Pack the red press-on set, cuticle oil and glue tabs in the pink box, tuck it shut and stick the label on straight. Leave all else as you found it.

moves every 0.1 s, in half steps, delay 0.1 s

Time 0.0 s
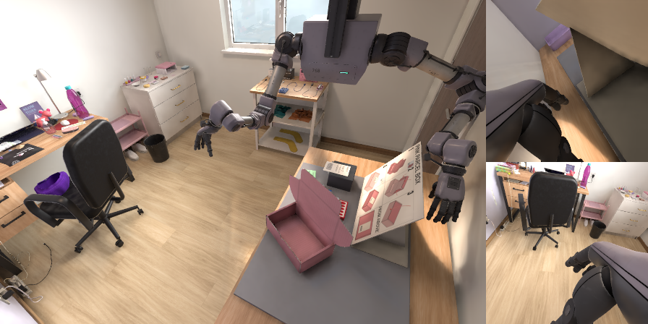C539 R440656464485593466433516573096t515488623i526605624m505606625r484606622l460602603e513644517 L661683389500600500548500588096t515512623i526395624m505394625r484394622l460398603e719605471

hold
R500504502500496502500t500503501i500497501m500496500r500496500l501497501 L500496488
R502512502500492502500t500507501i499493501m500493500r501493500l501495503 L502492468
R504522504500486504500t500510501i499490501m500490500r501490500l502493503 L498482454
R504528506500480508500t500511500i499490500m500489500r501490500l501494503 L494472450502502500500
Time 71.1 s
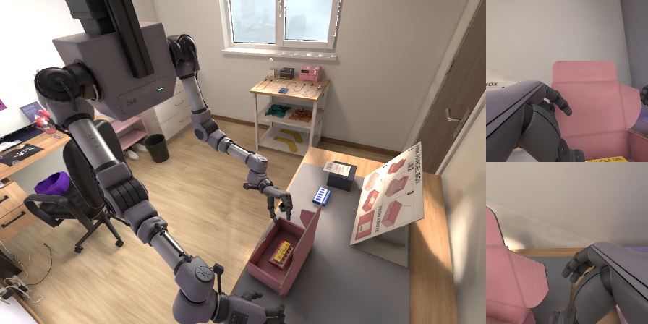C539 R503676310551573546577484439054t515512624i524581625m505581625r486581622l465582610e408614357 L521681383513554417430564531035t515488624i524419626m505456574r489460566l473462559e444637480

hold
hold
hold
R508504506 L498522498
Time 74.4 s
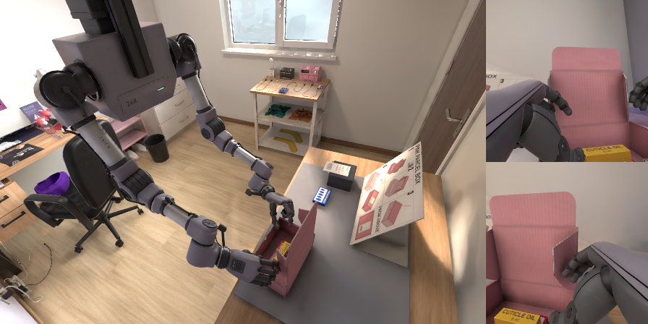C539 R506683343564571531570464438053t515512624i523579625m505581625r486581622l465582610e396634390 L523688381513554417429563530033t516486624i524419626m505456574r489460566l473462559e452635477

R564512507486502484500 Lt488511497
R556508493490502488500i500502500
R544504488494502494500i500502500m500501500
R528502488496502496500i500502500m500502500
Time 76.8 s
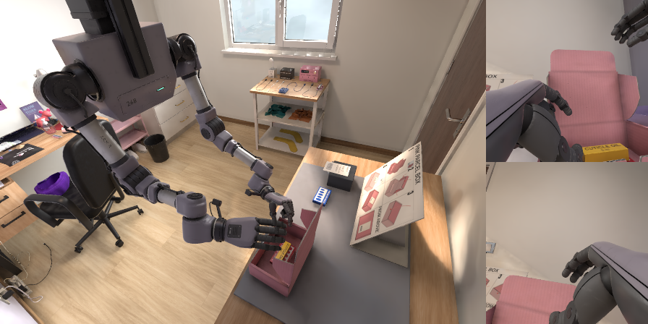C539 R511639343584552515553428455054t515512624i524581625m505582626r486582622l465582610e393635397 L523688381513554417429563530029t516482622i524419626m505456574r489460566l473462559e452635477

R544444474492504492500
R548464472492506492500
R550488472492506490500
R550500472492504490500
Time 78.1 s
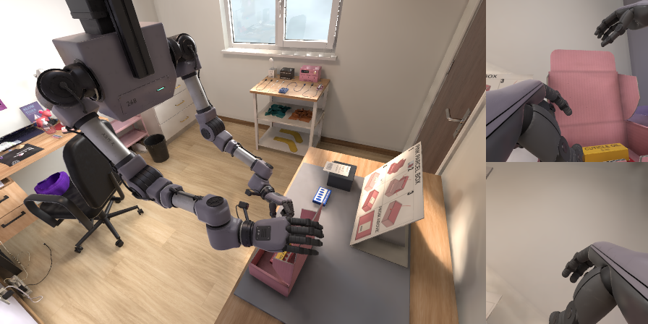C539 R530628332590544505542418461054t515512624i524581625m505582626r486582622l465582610e409626384 L523688381513554417429563530029t516482622i524419626m505456574r489460566l473462559e452635477

hold
R498504504
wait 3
R510516498500496500500
R518528496500494500500
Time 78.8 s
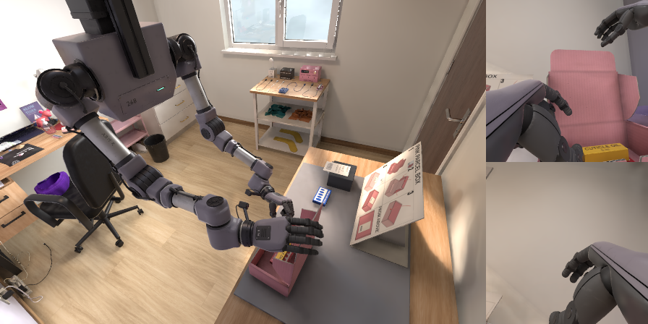C539 R530628332590544505542418461054t515512624i524581625m505582626r486582622l465582610e409626384 L523688381513554417429563530029t516482622i524419626m505456574r489460566l473462559e452635477

R508528498
R490528506
R474528516
R462528524
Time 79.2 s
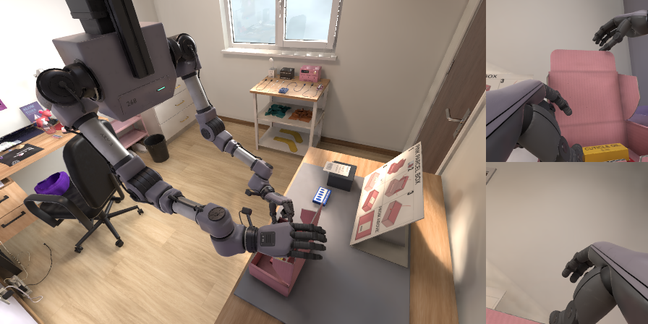C539 R532633332590543507543418462051t516515624i524581625m505582626r486582622l465582610e410625379 L523688381513554417429563530029t516482622i524419626m505456574r489460566l473462559e452635477

R456532530t498493500
R456536532t497487501
R460542530t496481501
R464550528t494476502
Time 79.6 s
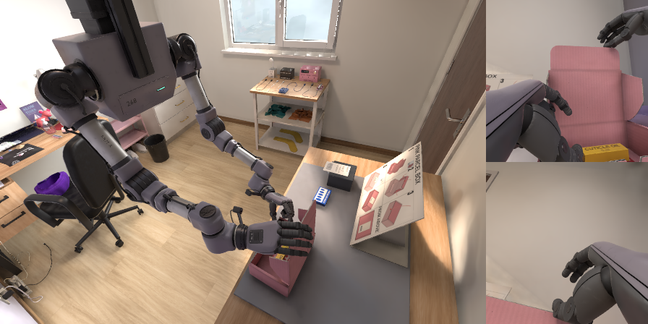C539 R524636336590543507542418462038t519528622i524581625m505582626r486582622l465582610e403630385 L523688381513554417429563530029t516482622i524419626m505456574r489460566l473462559e452635477

R472560524502496508500t493468502 L486518512500500496500
R482570520502494518500t491461502
R490578514504490526500t489452502 L486520512
R500568512508488528500t488456498 Lt489514498
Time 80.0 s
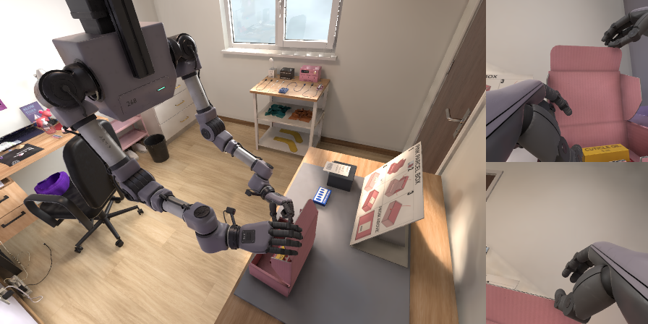C539 R519644339587548510548421462036t520530622i524581625m505582626r486582622l465582610e399632388 L523688381513554417429563530029t515482622i524419626m505456574r489460566l473462559e452635478

R506538500510488530500t493476495
R500530498510488530500t494487497
R498516498506492520500t496496498 Lt489516498
Rt498504500
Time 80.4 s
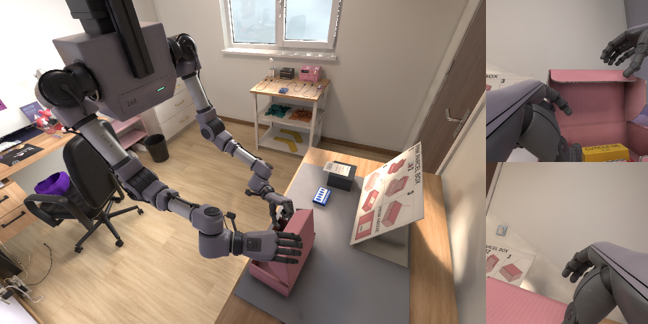C539 R520655341574564522567436462078t511488621i524581625m505582626r486581622l465582610e403630386 L523688381513554417428563530028t516481622i524419626m505456574r489460566l473462559e452636477

Rt499509501
Rt500513501 Lt490516499
Rt501513501
R500504506500496506500t502512500 L484510510
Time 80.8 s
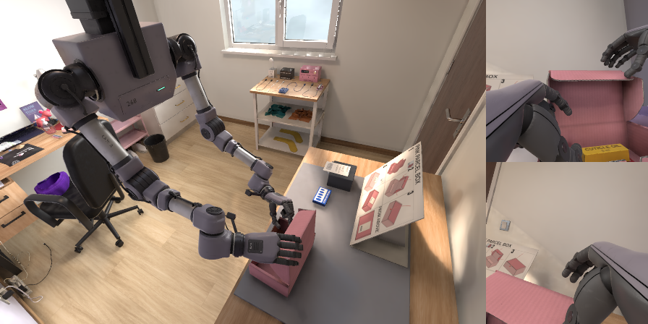C539 R519655340571567523570439463070t510496622i524581625m505582626r486581622l465582610e404630386 L523688381513554417429563530028t516481622i524419626m505456574r489460566l473462559e452636477

R502508508502490518500t503509500 L476492512502498496500t490515498
R502510510504486528500t503506500 L462474520500496498500
R498512510504484532500t502504501 L446460533t495511499
R496514510502484534500t502503501 L438456549498498498500t500507500
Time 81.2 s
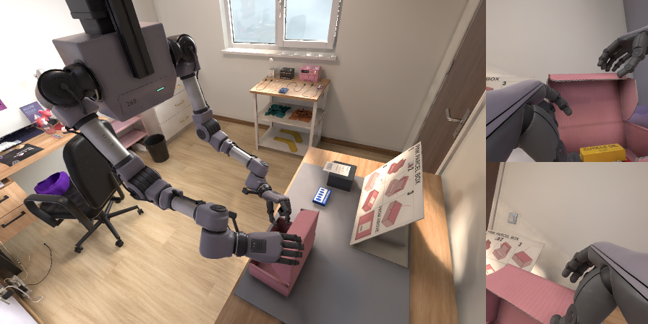C539 R519657342561574529579448467057t514510622i524581625m505582626r486581622l465582610e407628385 L519686383515555418428563529037t508490621i524419626m505456574r489460566l473462559e444638480

R498514510502486534500t501503501 L441456567t507495503
R498516512502486534500t500503500 L453466566498500498500t508491503
R496520514504484534500t500502500 L476484542498506498500
R494522516504484534500m500499499 L496496520498510496500t503496501
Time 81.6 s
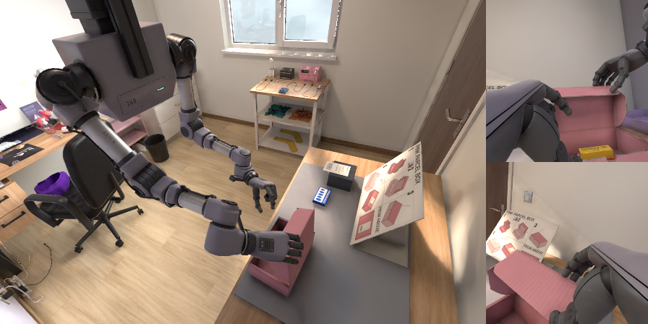C539 R518660344537586536592470475054t516513623i524581625m505582626r486581622l465582610e414623382 L507677395515554417429564529039t512492623i524419626m505456574r489460566l473462559e424639490

R490534520504484536500t499502501 L504502518498512496500
R486532520502486530500t499502501i500497500 L502504524498516496500
R482530516500490518500 L504504524498520496500
R478534516500496506500 L504504526498520496500
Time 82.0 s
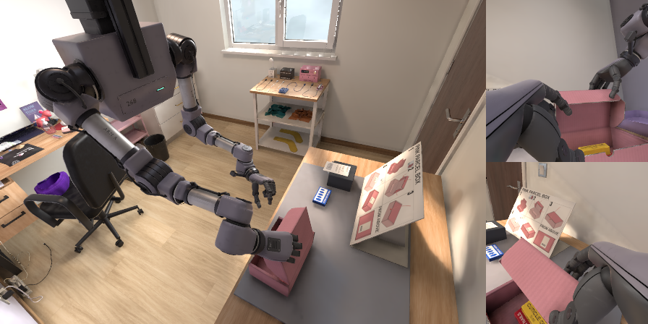C539 R515665348511590542599494485054t516513624i524583625m505581625r486581622l465582610e422616379 L506677400509553416433566534035t515488624i524419626m505456574r489460566l473462559e428639497

R472538516500504492500t498503500i500496500 L502506528498520496500
R472540514498508482500 L504506528498520496500
R472540512496510476500 L504506528498520496500
R476540508496512476500i500496500 L504506526498522494500
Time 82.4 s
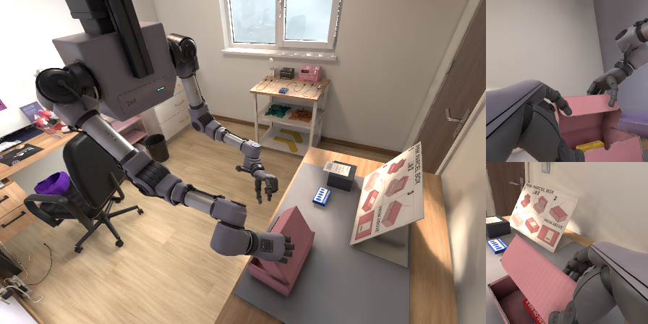C539 R510672351515590541598491484055t516512624i524583625m505582625r486581622l465582610e416622383 L507678406498552414442569543035t515488624i524419626m505456574r489460566l473462559e437638503

R476540506498512478500i500496501m500500501 L504506526498522494500
R480538504498510478500m500499501 L506504526498520496500
R482536502496510478500i500496500 L504504526498520496500
R486532502496510478500 L504506522498518496500
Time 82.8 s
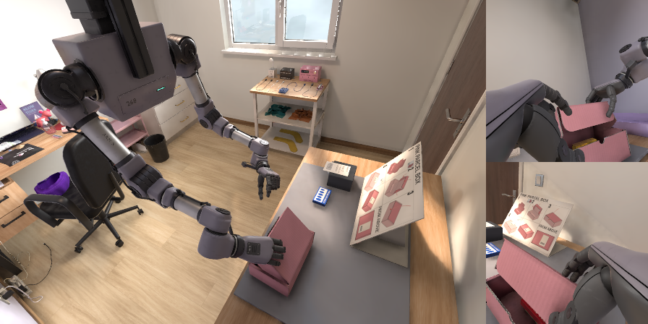C539 R506679353533587537594474477056t515511624i524581626m505583625r486582622l465582610e405629388 L507679411487551415452572550035t515488624i524419626m505456574r489460566l473462559e446637507

R488530500498510480500t499506500m500497500 L504506518498516496500
R488526498500508484500i500498500 L502502514498514498500
R486524500500506488500i500499500 L502502512498510498500
R488520500498506494500t500507500m500496499 L500502508500506498500
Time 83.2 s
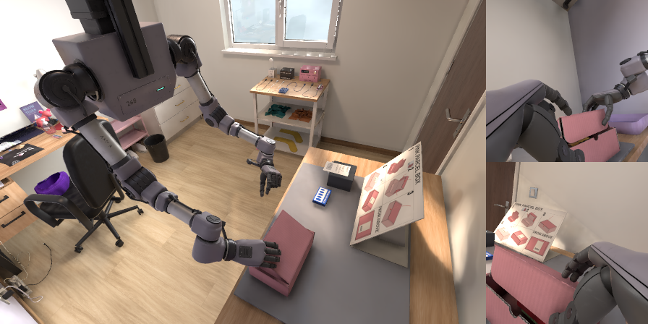C539 R504685354548581533587460472056t514510625i523579625m505583626r486583622l465582610e399633390 L508680416478550416460574554035t515488624i524419626m505456574r489460566l473462559e453635508

Rt500507500i500501500r500496499
R496506496500502500500t500507500i500502500m500495499
Rt500508500m500494499r501494499
Ri500502500m500494499r501493500
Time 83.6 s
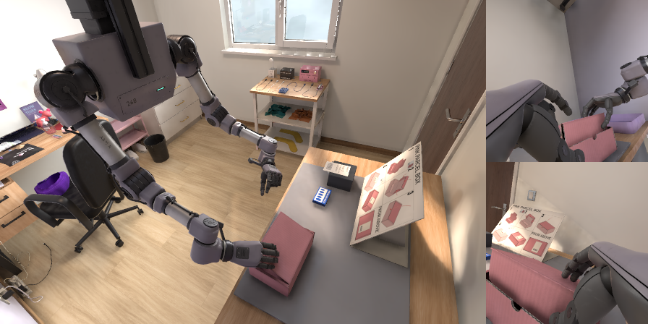C539 R503687354551580532586457471056t514511625i523579626m505584626r486585621l465582610e397633391 L508680417476550417462574555035t515488624i524419626m505456574r489460566l473462559e454635508

Rt501505500i500499500m500496499r500497500
R498502496t501507499i500496499m500497499r500498500l501496500
Rt501508499i500495500l501495500 L498502498
Rr500499500l501495500
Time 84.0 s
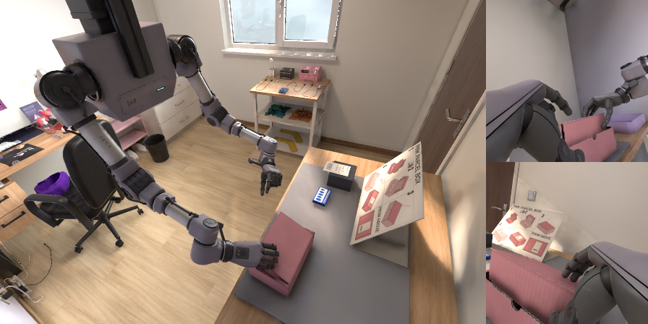C539 R503687354551580532586457471055t515511625i523579625m505584625r486585621l465581610e397633390 L508680417476550417462574555035t515488624i524419626m505456574r489460566l473462559e454635508

Ri500498500l500501500
Rm500497500l499500500
Rt500507499
Rt499505500i500499500m500497500
Rr500499500 Lt500502501i500497501m500500503
Lt500509501i501489501m500497519
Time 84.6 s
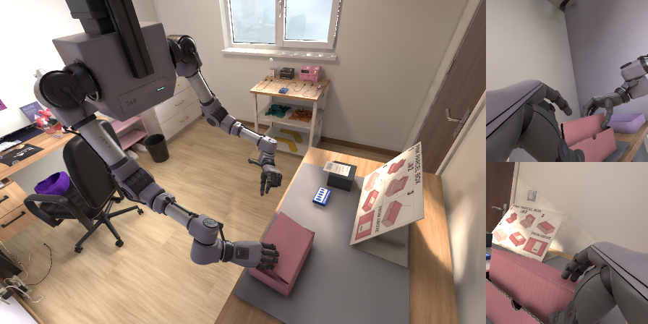C539 R503687354551580532586457471054t515512624i523577625m505584625r486585621l465581609e397633390 L508680417476550417462574555035t515488624i524419626m505456574r489460566l473462559e454635508

Lt500517500i502483500m500475542
Lt500521499i502483499m500451546
Lt500516498i501486498m500442530
Li501492498m500464509
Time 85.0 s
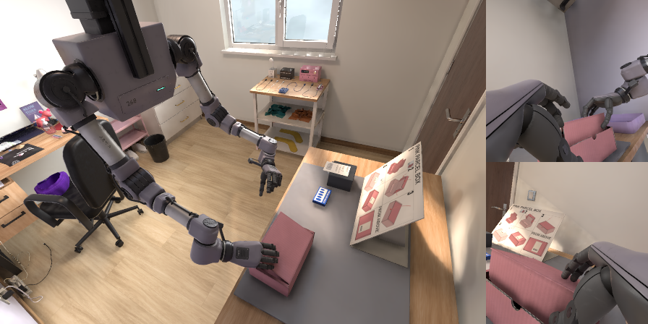C539 R503687354551580532586457471054t515511625i523577625m505584625r486586621l465581609e397633390 L508680417476550417462574555081t514508624i525400626m505424622r489460566l473462559e454635508

Lm500481500
hold
R496502498t499504500m500498500 Lt500499500i500501500m500502500
R480500506502492504500t500502500i500499500m500499500 Lt500495501i500503500m500508500
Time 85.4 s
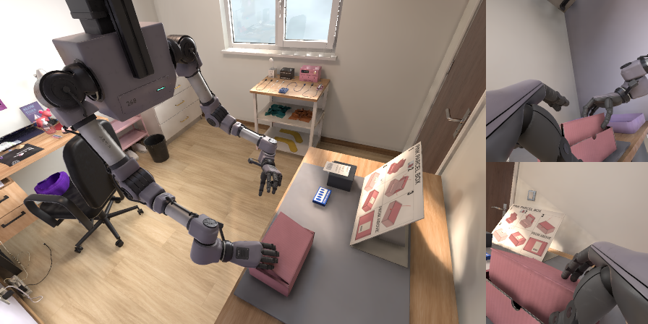C539 R503687354551580532586457471054t515511625i523577625m505584625r486586621l465581609e397633390 L508680417476550417462574555096t515512623i526398626m505395625r489460566l473462559e454635508

R460500516502484506500t500499500i500501500m500500499r500501500l500501500 Lt500492501i499506500m500511500
R456512518500486508500m500501500 Lt500490501i499506499m500511500
R466528516500492510500t500497500i500502500l500501500 Lt500489501m500511500
R482532510502496510500m500501500r500499500l500501500 Lt500489500i500505499m500511500
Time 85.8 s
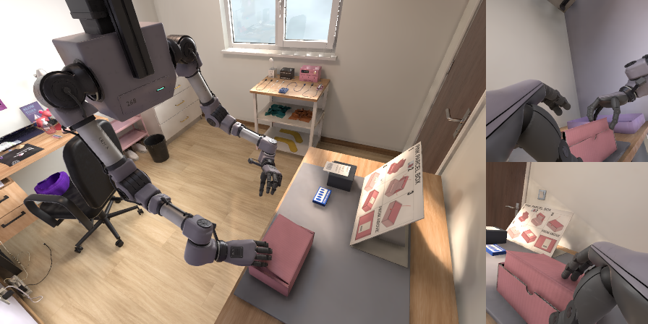C539 R496688357544582536590461478056t515511625i523578625m505586625r485589621l465582609e393635391 L508680417476550417462574555080t515502624i525407626m505408625r489460566l473462559e454635508

R492530504502498508500t500497500i500503500m500502500r500501500l499502500 Lt500489500i499507500m500511500
R496526500t500498500m500501500 Lt500490500i499510500m500511500
R498520500500498502500r500499500 Lt500490500i499511500m500505500
R498516500m500498500 Lt500490500i499510500m500505500
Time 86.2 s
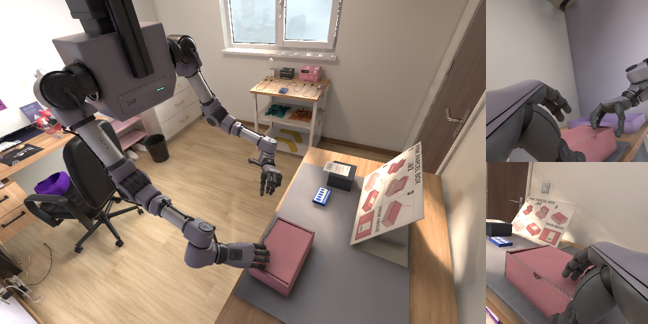C539 R494694358540584537591465480060t514508625i524581625m505587625r485591621l464584609e393634390 L508680417476550417462574555055t515489625i524416626m505422626r489460566l473462559e454635508

R496512500 Lt500500499i500500499
R494490498 Lt501495499i500502499m500507499r500500499l500500499
R492464490r500497502 Lt501500500i500503500m500501500r500501500l500500501
R488434476i500501500l500501500 Lt500496500r500500501
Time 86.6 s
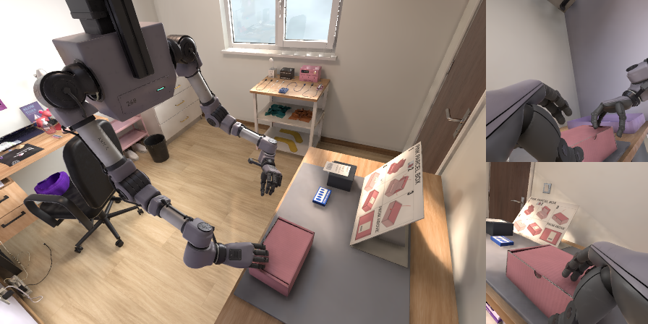C539 R493692358540584537592465481060t514508625i524581625m505585625r485590621l464584609e392635390 L508680417476550417462574555044t515483624i523421625m505427625r489460566l473462559e454635508

R478422462i500504500r500499500 Li500501500m500499500r500500501l500500501
R470428454r500498500l500501500 Lt500491499i500503500m500504499r500499498l500500498
R472446454 Lt500501500i500501500m500500499r500500499l500500499
R482468470r500497500 Lt500501500m500499500
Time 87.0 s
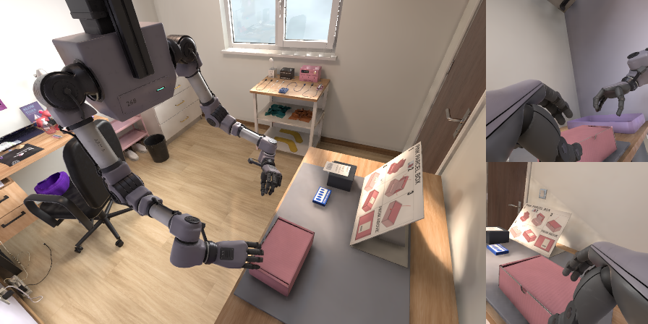C539 R488677349539584537592466480061t514508625i524584625m505585625r486588622l464586609e387636388 L508680417476550417462574555036t515478624i523425625m505428625r489460565l473462559e454635508

Rr500498500 Lr500500501l500500501
R500498500
R500500500
hold
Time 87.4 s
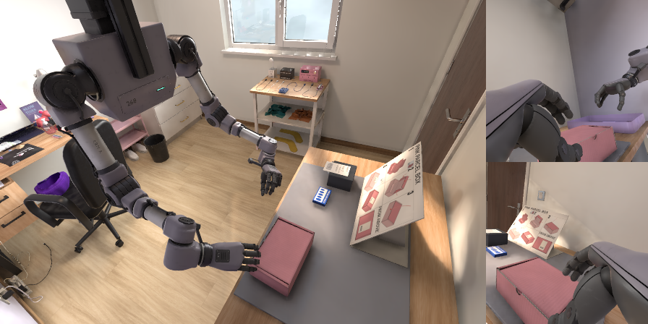C539 R486675347539584538592466480062t514508625i524585625m505585625r486585622l464586609e385636385 L508680417476550417462574555040t515480624i523426625m505426625r489460566l473462559e454635508

hold
hold
R502500498
hold
hold
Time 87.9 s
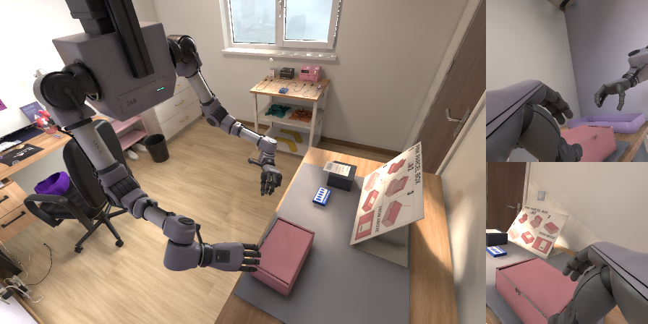C539 R487675347539584538592466480062t514508625i524585625m505585625r486585622l464586609e385636385 L508680417476550417462574555040t515480624i523426625m505426625r489460566l473462559e454635508

hold
hold
B505503505
B514509515
B524515526
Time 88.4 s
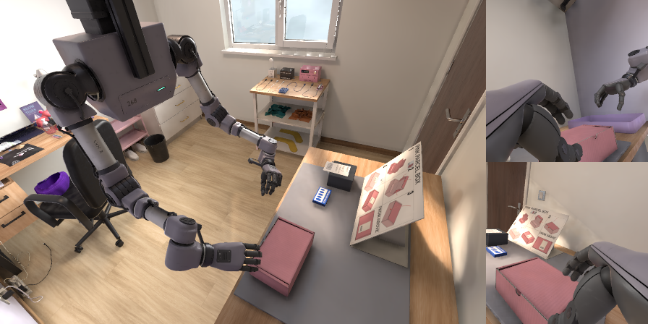C539 R489675347539584538592466481062t514508625i524585625m505585625r486585622l464586609e386636385 L509681418477550416461574555040t515480624i523426625m505426625r489460566l473462559e455635508

B534522537
B541527545
B547531552
B552535558
